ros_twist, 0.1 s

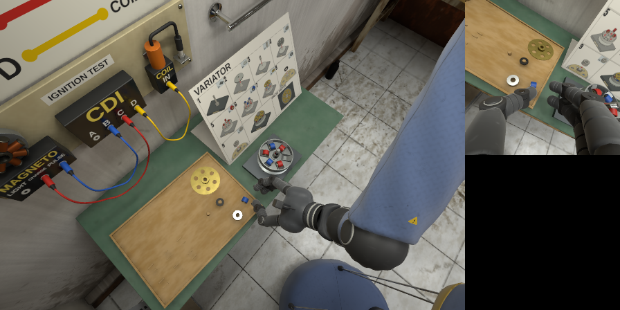R 660 -44 81, 66 3 -75, 32 -92 24, 20, tips 0 -22 177, 15 22 178, -15 20 178. Base. Camera 643 140 750, 22 -32 -92, -77 -64 4

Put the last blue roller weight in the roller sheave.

twist: {linear: {x: -0.016, y: 0.041, z: -0.006}, angular: {x: -0.07, y: -0.11, z: 0.46}}
gripper: {position: 0.020}
thumb: {thumb_x: 0.000, thumb_y: 0.000, thumb_z: 0.000}
index: {index_x: 0.000, index_y: 0.000, index_z: 0.000}
middle: {middle_x: 0.000, middle_y: 0.000, middle_z: 0.000}
cmd_vel: {linear: {x: 0.000, y: 0.000}, angular: {z: 0.00}}
